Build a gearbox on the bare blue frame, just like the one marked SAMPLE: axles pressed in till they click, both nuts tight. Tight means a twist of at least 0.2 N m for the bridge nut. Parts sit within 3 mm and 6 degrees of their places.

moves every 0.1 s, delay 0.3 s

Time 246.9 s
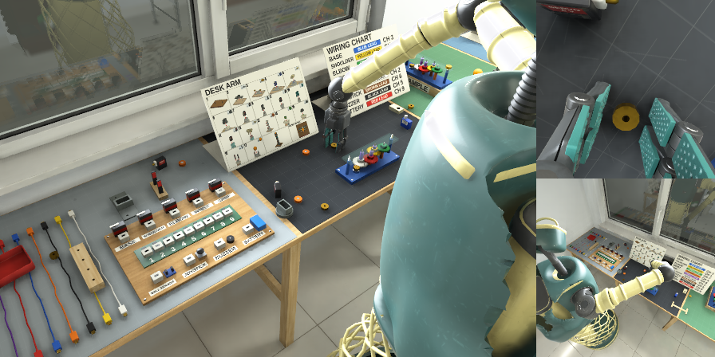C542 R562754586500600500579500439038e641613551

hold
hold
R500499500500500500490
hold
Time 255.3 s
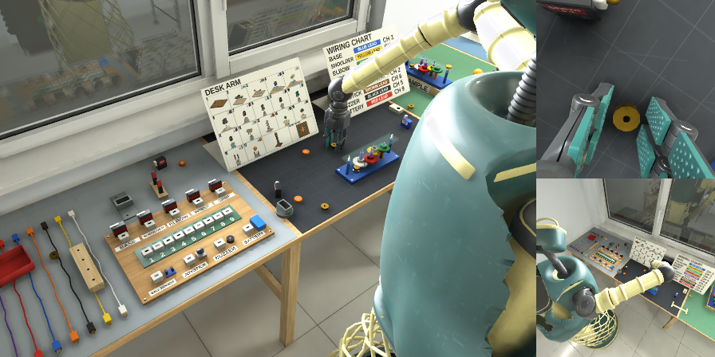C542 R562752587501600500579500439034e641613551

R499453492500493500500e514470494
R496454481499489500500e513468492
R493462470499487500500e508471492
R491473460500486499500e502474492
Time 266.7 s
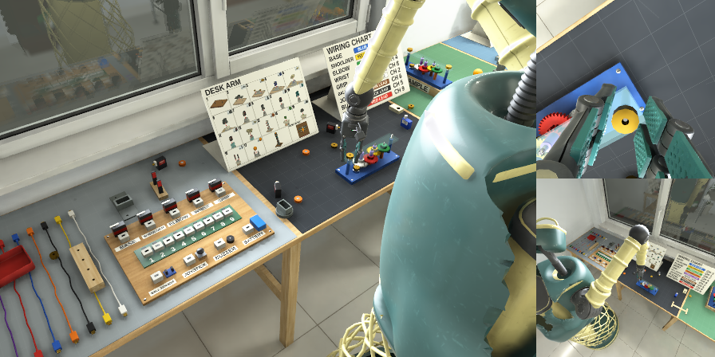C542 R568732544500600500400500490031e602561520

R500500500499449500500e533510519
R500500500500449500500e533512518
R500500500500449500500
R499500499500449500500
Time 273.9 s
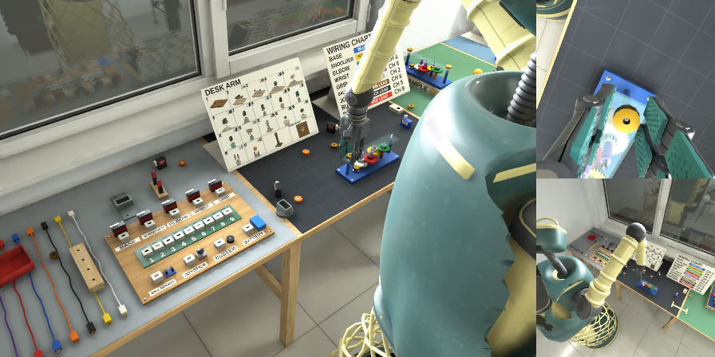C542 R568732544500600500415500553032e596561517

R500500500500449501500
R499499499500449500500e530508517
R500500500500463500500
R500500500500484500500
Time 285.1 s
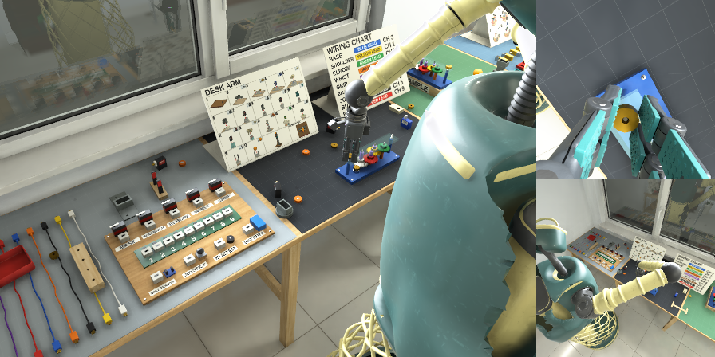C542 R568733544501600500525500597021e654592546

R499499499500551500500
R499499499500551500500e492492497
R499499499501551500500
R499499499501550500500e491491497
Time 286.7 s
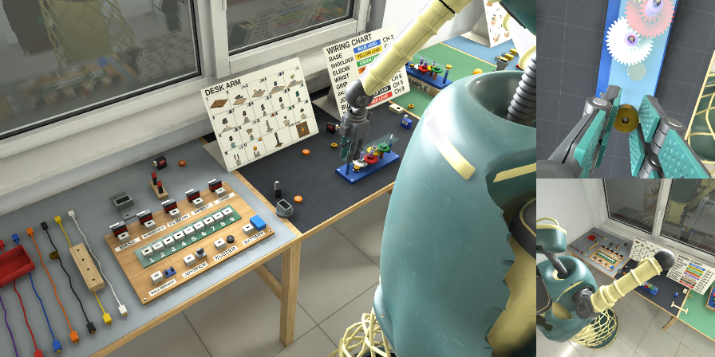C542 R568733544500600500550500413021e639579540

R499500499500553500500e475485489
R499500499500552499500
R500500499500553499500
R500500499500553500500e467485484
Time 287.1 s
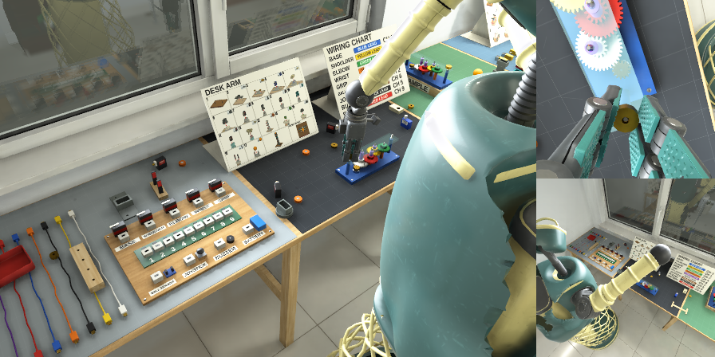C542 R568733544500600500478500403021e630572536

R500500499500553499500
R500500499500553499500e467488482
R500500499500553499500
R500500499500553499500
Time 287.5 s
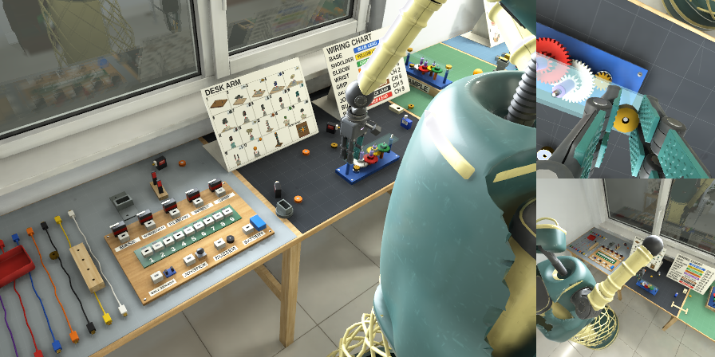C542 R568733544500600500409500458021e616566529

R500500499500553499500e471493484
R500500499500553499500
R500500499500553499500
R501500499500553499500e477497486
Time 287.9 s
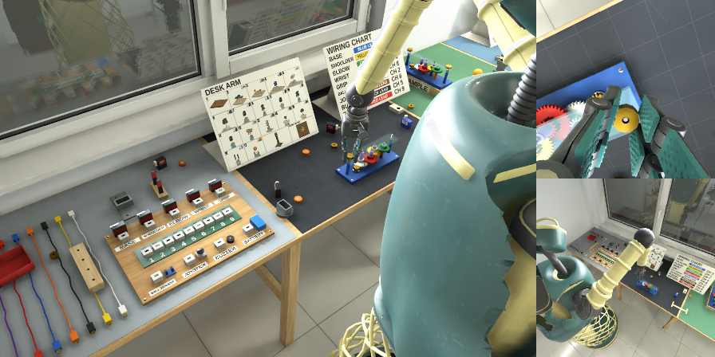C542 R568732544499600500404499528021e604562522

R501500499500548499514
R501500499500530499511
R500500499500510499500
hold
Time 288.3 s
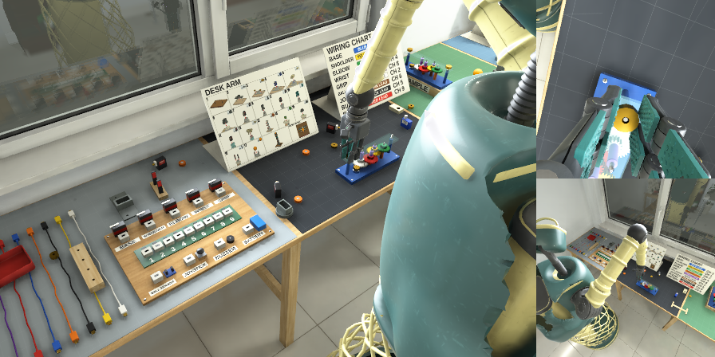C542 R568733544499600500452500588023e594561516

R500500501500498500500
R500500500500491500500
R500500500500482500500
R500500500500467500500e514502509
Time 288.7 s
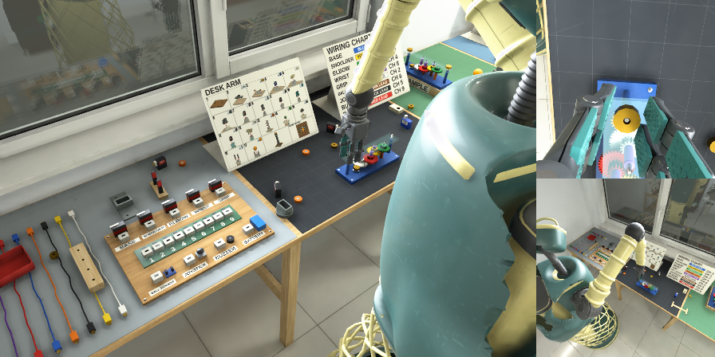C542 R568733544500600500458500591032e593561515

R500500500500455500500
R500500500500450500500
R500500500500448500500e525504515
R499500499500448500500
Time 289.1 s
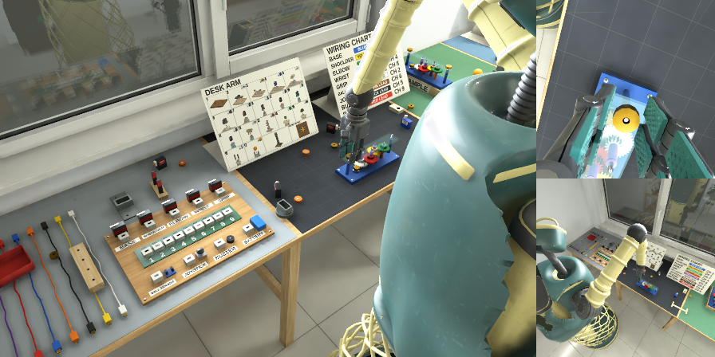C542 R568733544500600500417500555032e598561518

R500500500500449500500
R500500500499449500500e530509518
R499500500499449500500e534511519
R500500500500449500500e533513518
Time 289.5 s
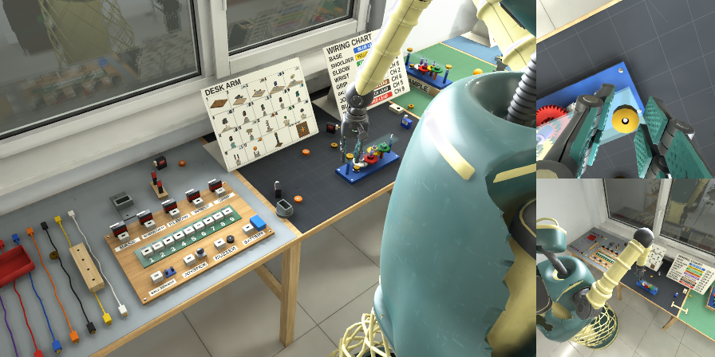C542 R568733544500600500401500488032e608563524

R500500500500449500500
R500500500500449500500e532515516
R499500500500449500500
R500500499500449501500
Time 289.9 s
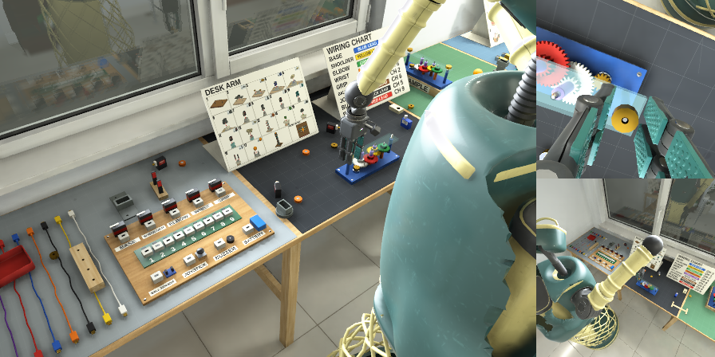C542 R568733544501600500446500416032e623569533

R500499499500449501500e528516511
R500499500500449500500
R500500500500448500500e521516509
R499500500500448500500
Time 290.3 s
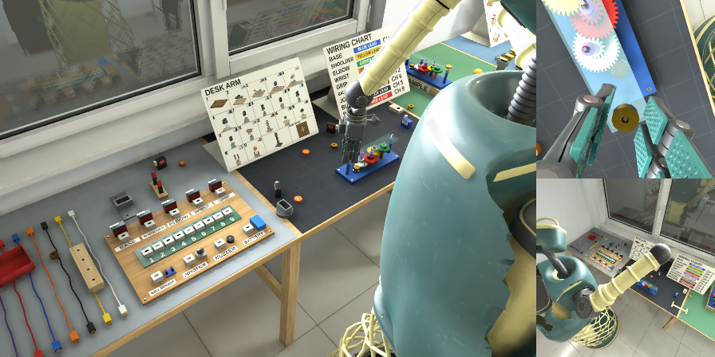C542 R568733544500600500522500402032e635576538

R499500499500449500500e517515507
R499500500500449500500
R500500500500448500500e514511505
R500500500500448500500
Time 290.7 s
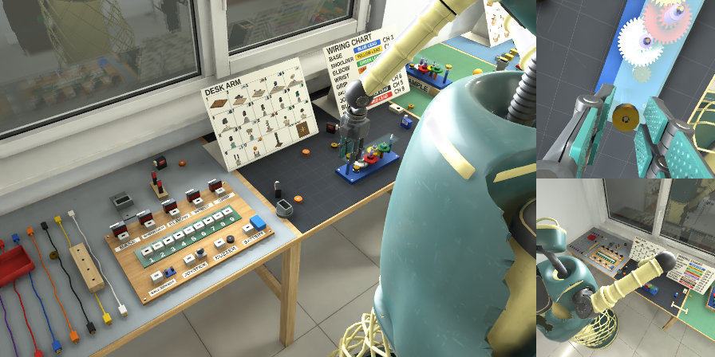C542 R568733544500600500579500439032e643582542

R499500499500449500500e513511505
R500500500500449500500
R500500500500449500500e511510503
R500500500500448500500
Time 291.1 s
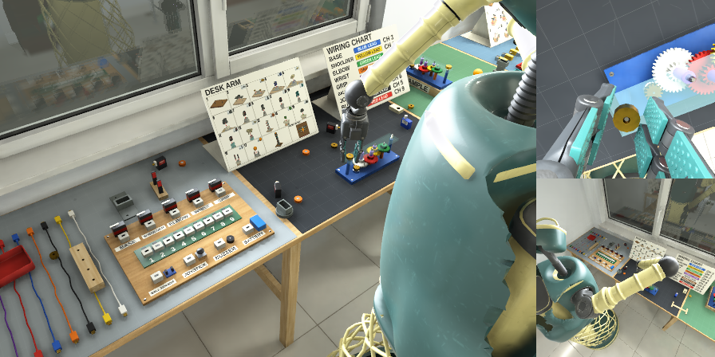C542 R568733544500600500599500514032e649587544

R500500499500448500500e510509503
R499499500500449500500
R500500500500452500500e506507502
R500500500500470500500
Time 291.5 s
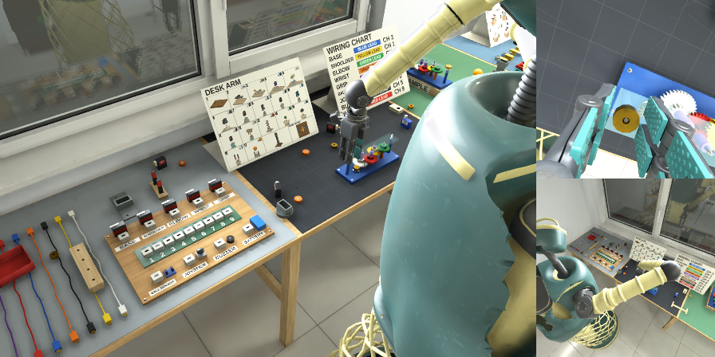C542 R568733544500600500560500580032e653591545

hold
R499499500500499500500
hold
R500500500500500500485
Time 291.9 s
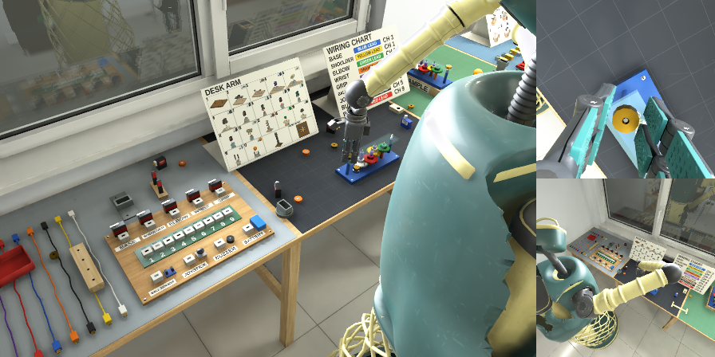C542 R568733544500600500518500598032e655593546

hold
hold
hold
R500500499500504500500
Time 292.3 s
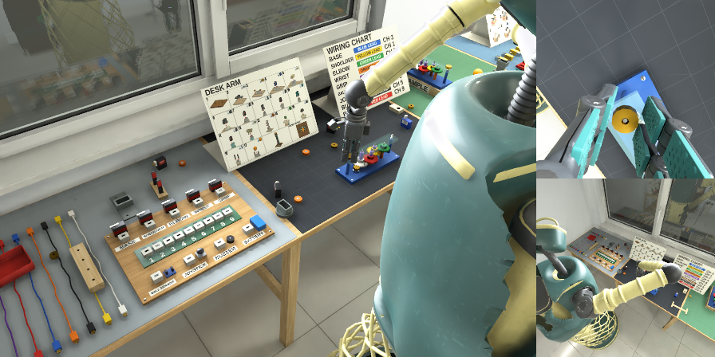C542 R568733544500600500518500598022e655593546

R500500499500522500493
R500500499500540500504e496496499
R500500499500548500500
R500500499500550500500e492493498
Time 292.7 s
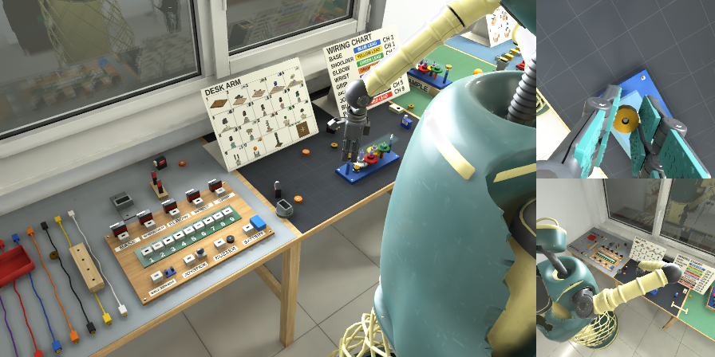C542 R568733544500600500532500595021e654592546

R500500499500551500500
R499500499499551500500e491492497
R499500499499550500500e491493497
R499500499500550500500e490492497
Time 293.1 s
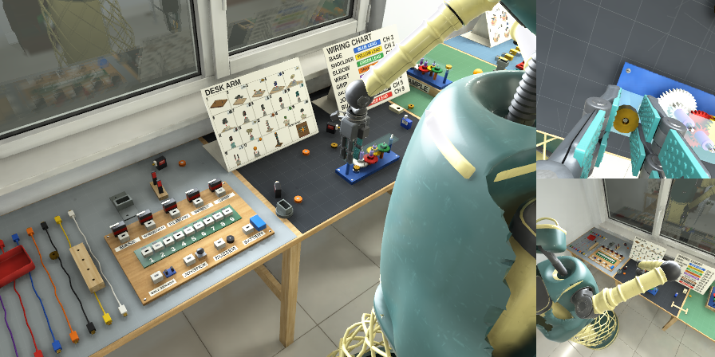C542 R568733544500600501588500548021e651589545

R499500499500551500500
R499500499500550500500e487489496
R499500499500551500500
R499500499500552500500e485488494
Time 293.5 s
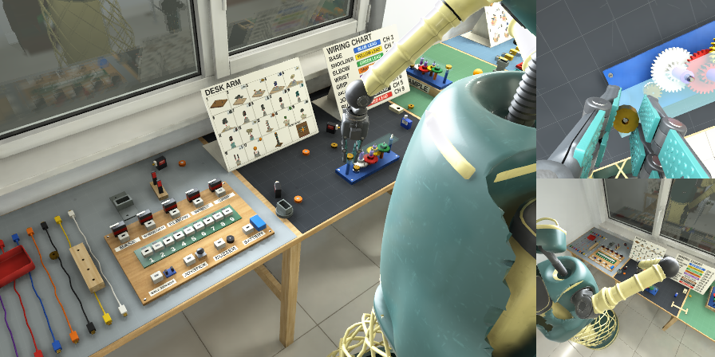C542 R568733544500600500596500473021e647585543

R499500499500552500500
R499500499500552500500e481487493
R499500499500553500500
R499500499500553500500e476485490
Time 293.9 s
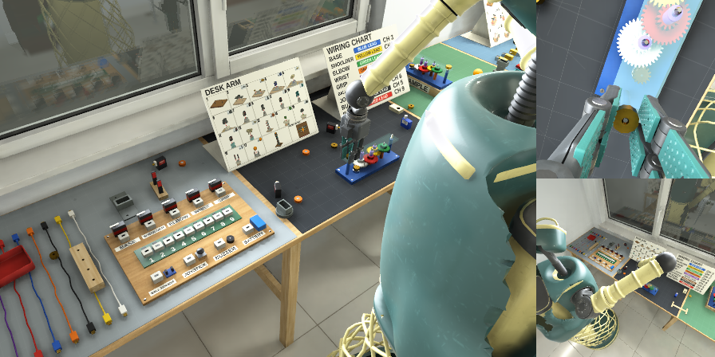C542 R568733544500600500549500413021e640579541

R499500499500553500500
R499500499500553500500
R499500499500540499515e478489490
R499500500500519499510
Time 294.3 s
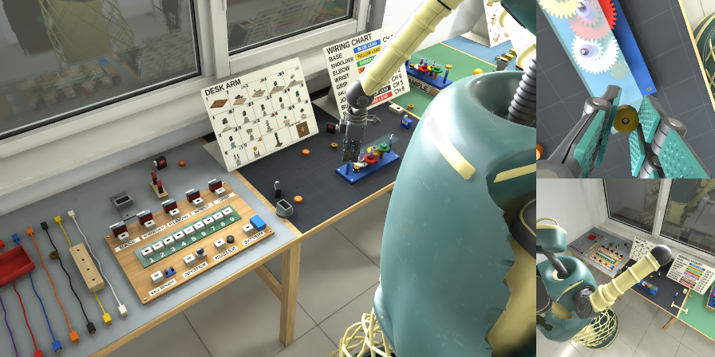C542 R568733544500600500470500405021e630573536

hold
hold
hold
hold
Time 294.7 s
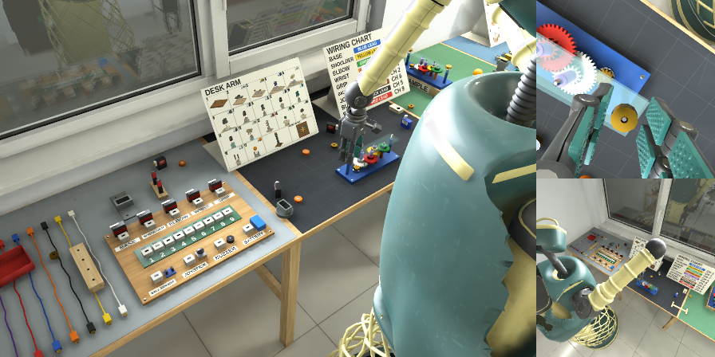C542 R568733544500600500437500422031e625570533

R500500499500495500500
R500500499500488500500
R500500500500477500500
R500500500500465500500
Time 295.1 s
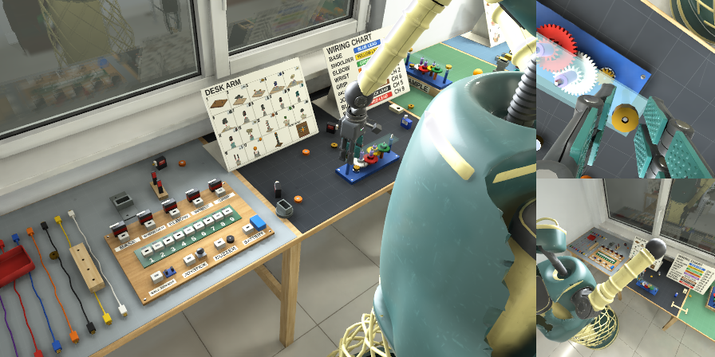C542 R568733544500600500440501420031e625570534

R500500500500457500500e525515512
R500500500500455500500
R500500500500456500500
R499500500500456500500e520514508
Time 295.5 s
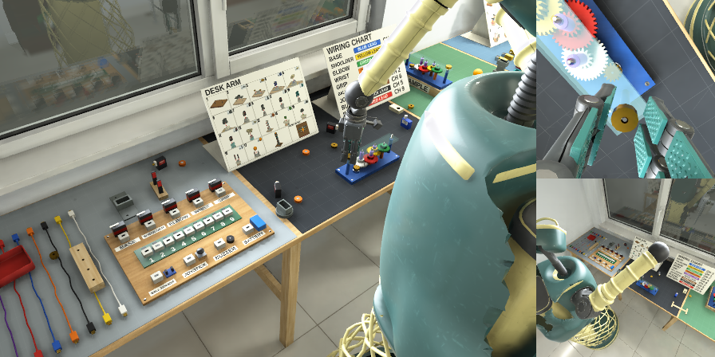C542 R568733544500600500485500401031e632574537

R499500500500466500500
R501500500500484500500
hold
hold
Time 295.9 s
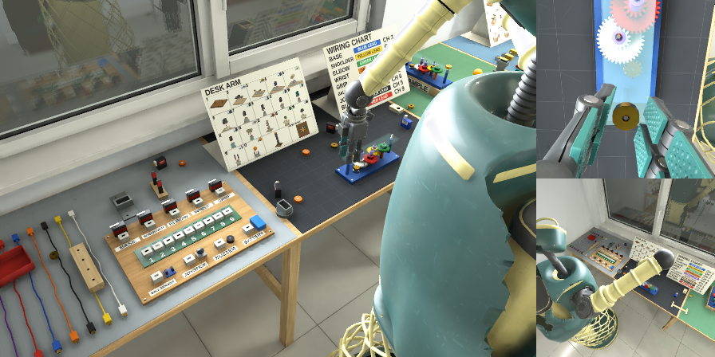C542 R568733544500600500545500411031e640580541

R499500500500500500468
hold
hold
hold
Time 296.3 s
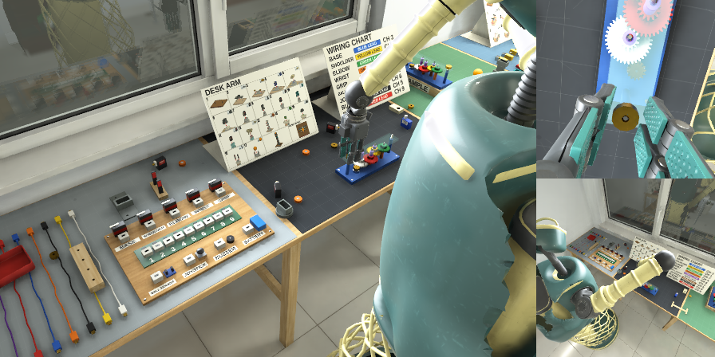C542 R568733544500600500548500412029e640580541

hold
hold
R500500500500512500500
R500500500500524500500
R500500500500527500500e491493497
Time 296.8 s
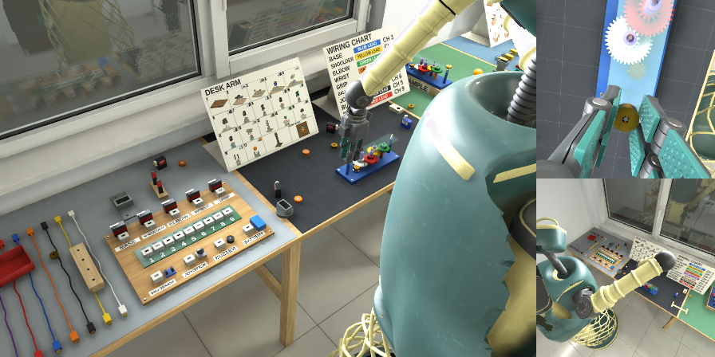C542 R568733544500600500548500412021e641580541

R500500500500527500500
R500500500500528500500
R500500499500528500500e489493495
R500500499500527500500
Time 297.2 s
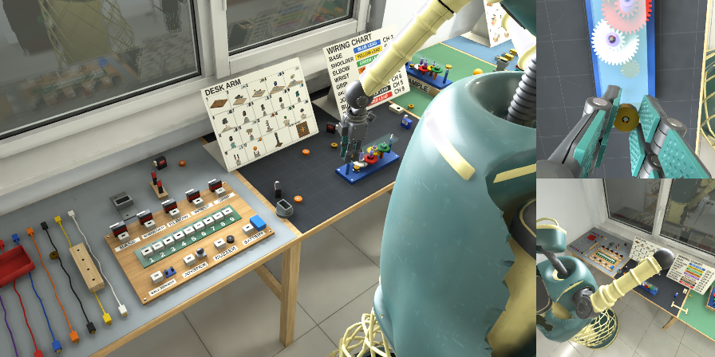C542 R568733544500600500517500402021e636577539

R500500499500527500500
R500500499500528499500
R500500499500527499500e486493494
R500500499500520500500
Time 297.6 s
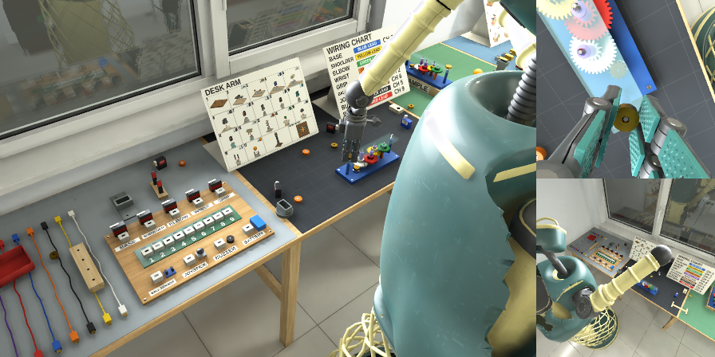C542 R568733544500600500476500403021e631573537

R500500500500494500500
hold
hold
hold
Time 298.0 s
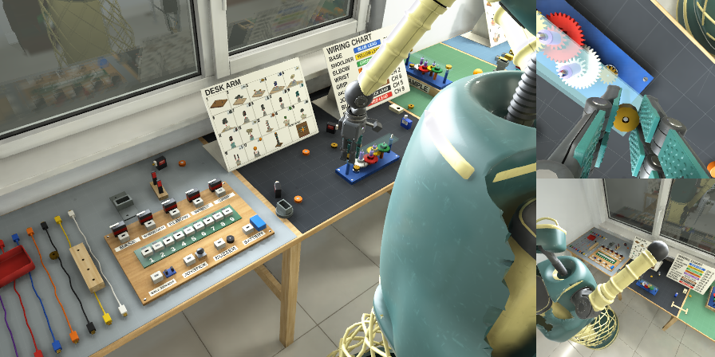C542 R568733544500600500453500412021e628572535

hold
R500500500500505500500
R500500500500512500500
R500500500500517500500
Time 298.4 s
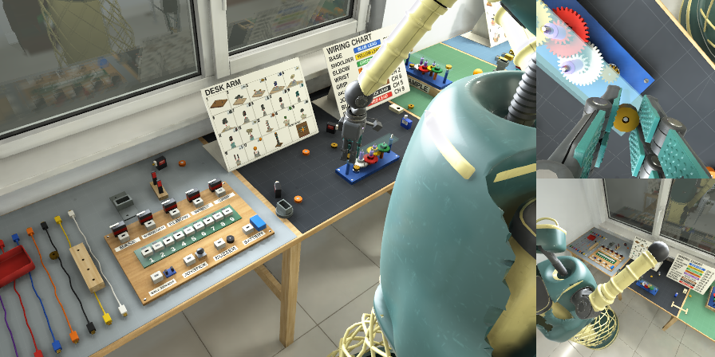C542 R568733544500600500456500410021e629572536

R500500500500517500500
R500500500500511500500
hold
hold
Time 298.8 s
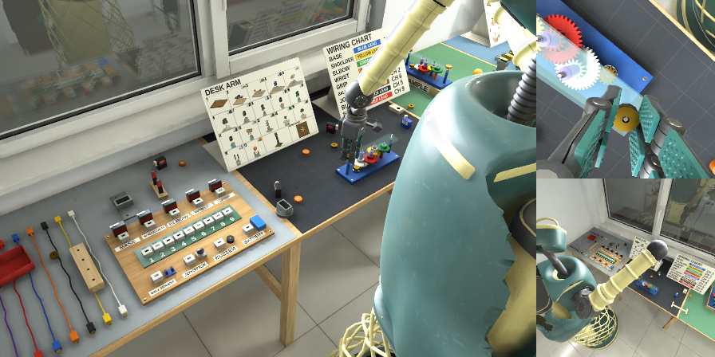C542 R568733544500600500442500419021e625570534

R500500500500501500515
hold
R500500499
hold
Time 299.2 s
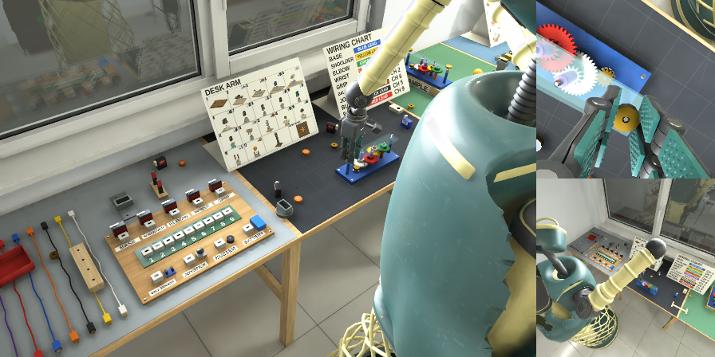C542 R568733544500600500437500422021e624570534

R500498500500500500506
R500489500
R501480501500499500500
R508478510500495500500e528492500
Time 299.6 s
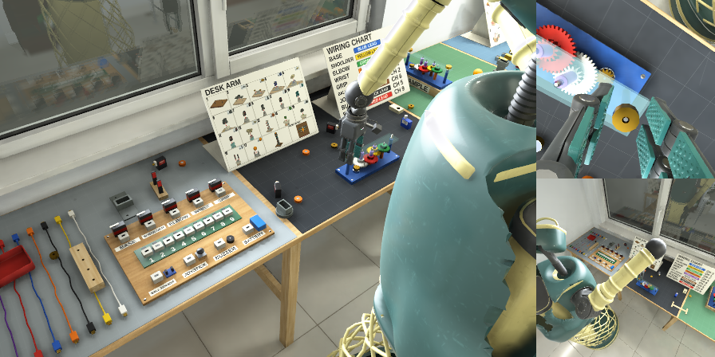C542 R568733544500600500437500423039e624570533

R516482521500491500500e541500506
R525489534500489500500e549508510
R532494541500486500500
R534497543500485500500
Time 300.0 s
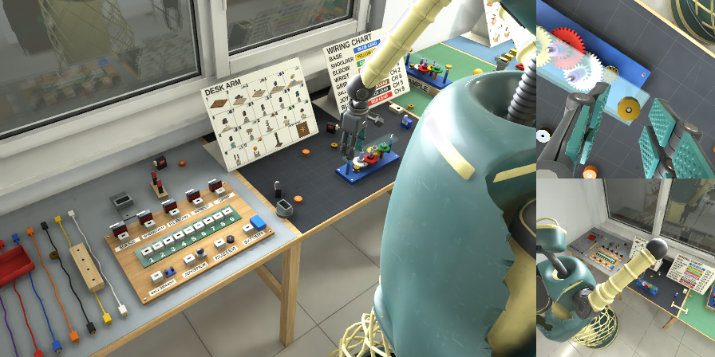C542 R571724549500600500442500418042e636566534

R533499543500485500500
R533500544500485499500e543520506
R533500544500485499500e540522505
R534500543501485500500e537521503
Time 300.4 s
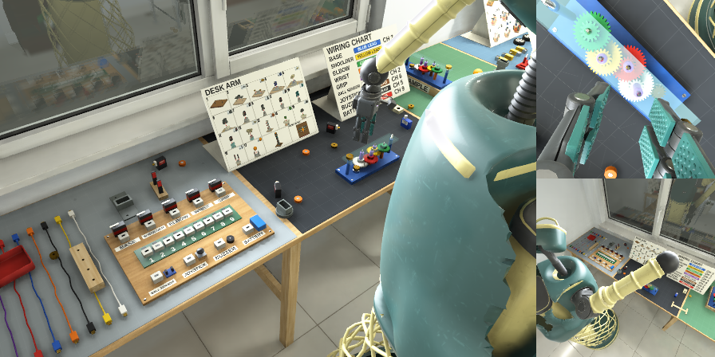C542 R584722565500600500459500409042e658573538

R534499543501485500500e533519502
R533499543501485500500e528520502
R533500544501485500500e525521502
R533500544500485500500e522521502
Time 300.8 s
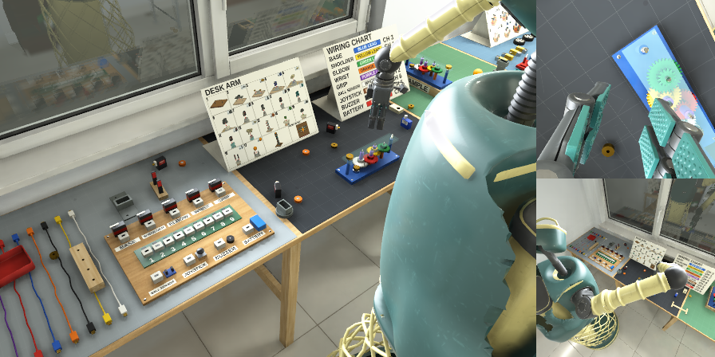C542 R599723585500600500481500402042e675583540

R533500543500485499500e519521502
R533500543501485499500
R533500543501485500500
R533500543501485500500
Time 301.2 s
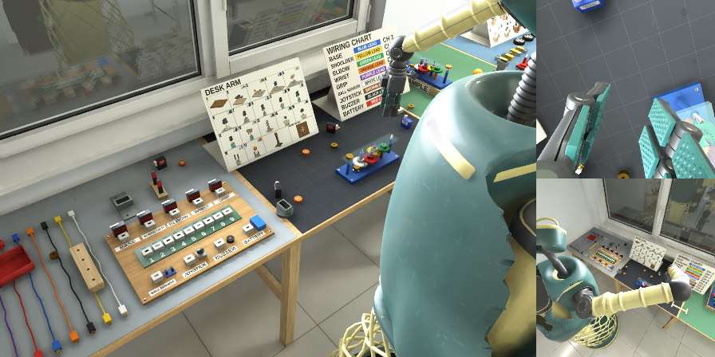C542 R616723607500600499507499400042e685593541

R533500543501485500500e507523504
R533500543501485500500e505524504
R533501543501485500500e500525506
R533504543501485499500e494528508
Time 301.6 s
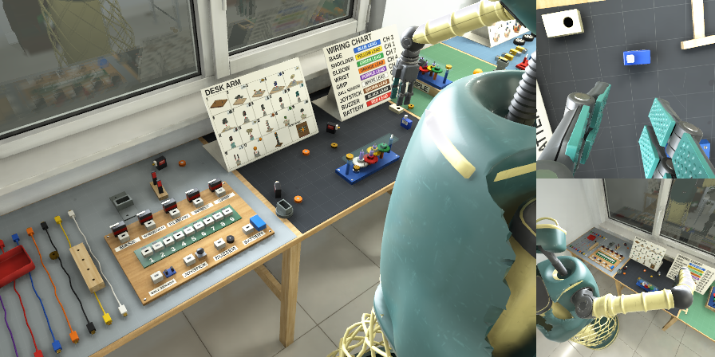C542 R631723626500600499530499405042e690603542

R531509542501486499500
R528520538501486500500
R523530532501486500500
R514536520501488499500
